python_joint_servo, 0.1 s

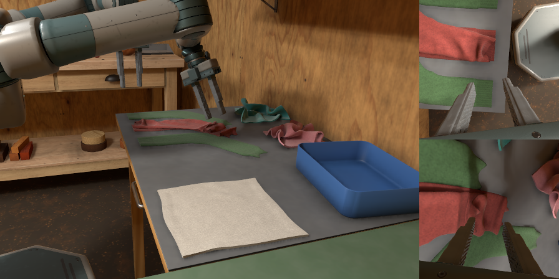R joints 106 20 -111 93 -95 92 44, 678 -169 867, 19 -40 -90, 39 -81 44, 49. L joints 107 28 -91 120 107 -84 1, 472 54 939, -1 -9 -100, -100 0 1, 48. Torso joints 567. Base. Camera 76 -1135 1203, 48 80 -35, 86 -51 3
right.servo_j([1.847, 0.348, -1.935, 1.616, -1.654, 1.614, 0.773])
right.gripper.move(0.049)
left.servo_j([1.870, 0.494, -1.587, 2.096, 1.860, -1.461, 0.024])
left.gripper.move(0.048)
torso.move(0.567)
base.move(0.000, 0.000, 0.000)

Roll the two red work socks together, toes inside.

right.servo_j([1.819, 0.445, -1.856, 1.574, -1.556, 1.544, 0.648])
